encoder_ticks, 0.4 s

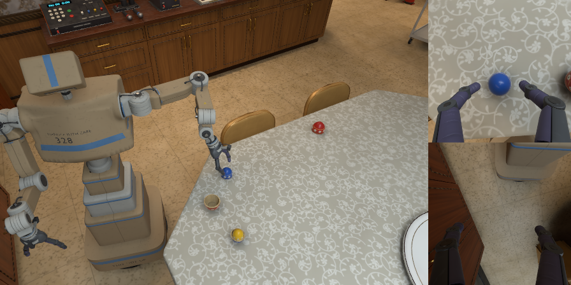R joints 28 -8 -3 88 -13 -115 -72, 432 -202 -4, 0 0 -100, 0 100 0, 126, tips 0 -74 146, 0 74 147. L joints 88 113 -99 121 -65 -28 -119, 205 638 70, 23 37 -90, 84 -55 0, 70, tips 0 44 146, 0 -43 146. Torso joints 440. Base. Camera 1106 401 1191, -69 14 -71, 21 98 -1
2364,1959,2010,3055,1900,737,1231,126,0,-74,146,0,74,147,3044,3338,924,3428,1303,1726,689,70,0,44,146,0,-43,146,440,0,0,2048

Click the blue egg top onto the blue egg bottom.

2364,1959,2010,3056,1900,737,1231,126,0,-74,146,0,74,147,3040,3336,907,3422,1325,1721,680,71,0,44,146,0,-43,146,440,0,0,2048
